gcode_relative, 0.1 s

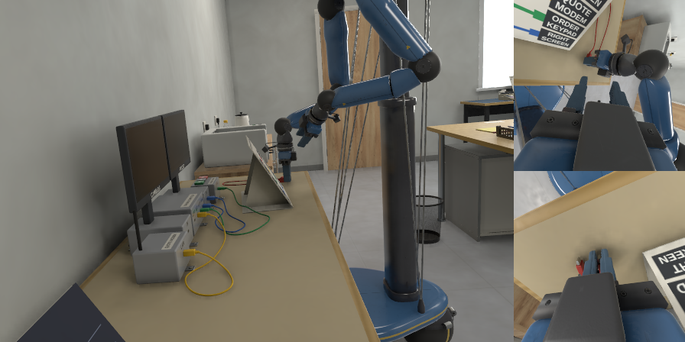R 321 -85 20, 0 0 -100, 15 99 0, 10. L 257 39 202, 42 -64 -64, 0 -71 71, 44. Base. Camera 339 1628 411, 6 -98 -20, -99 -5 -9

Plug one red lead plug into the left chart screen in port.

T1 G91 G1 X0.0 Y0.1 Z13.5 A-0.5 B-0.1 C-0.5 S0.0
